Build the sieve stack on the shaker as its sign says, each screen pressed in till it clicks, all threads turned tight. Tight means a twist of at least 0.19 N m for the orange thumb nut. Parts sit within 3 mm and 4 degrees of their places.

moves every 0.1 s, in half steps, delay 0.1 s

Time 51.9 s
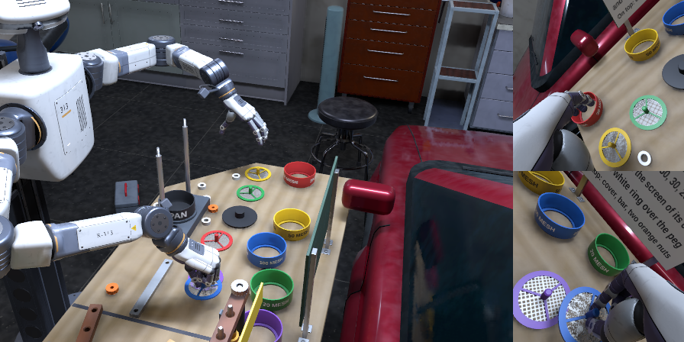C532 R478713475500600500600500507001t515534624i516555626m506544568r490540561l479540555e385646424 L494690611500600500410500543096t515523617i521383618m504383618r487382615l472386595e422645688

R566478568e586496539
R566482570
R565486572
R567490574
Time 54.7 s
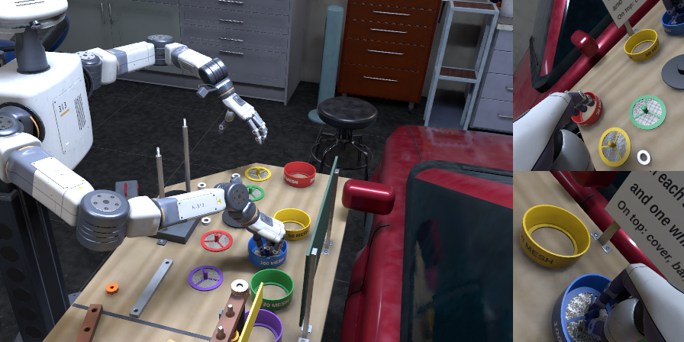C532 R515722512500600503600500507002t515533625i516554626m506544565r490542558l478541553e429656457 L494689612500600500410500543096t515523617i521383618m504383618r487382615l472386595e422645688

Ri502488496m500500498
hold
R498532502r500501499
R498518502e504496503
R495498503
R487474514
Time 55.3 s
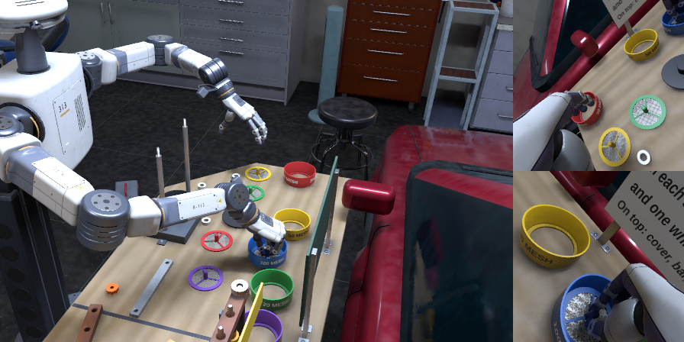C532 R515722512499600503600501507002t515533625i517554626m506545563r490543556l478541551e429655457 L494689612500600500410500543096t515523617i521383618m504383618r487382615l472386595e422645688

R479448524t501513496
R463432542t501509498i501492497
R451430553498500500500t500506499i500494498m500500501r500499501
R446434559t501507498m500500502l501500501
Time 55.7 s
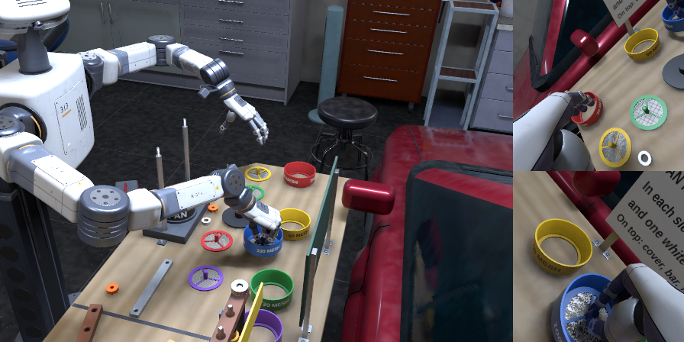C532 R511713517498600503600501507001t515533625i517554626m506545563r490543556l478541551e429651455 L494690612500600500410500543096t515523617i521383618m504383618r487382615l472386595e422645688

R444438556t501508498i501492497e507462504
R440440557t501510497i502490496
R434442556t501510497i502489496m500500499
R430444557498500500500t501512497i502488496m500500498r499501499l500500499
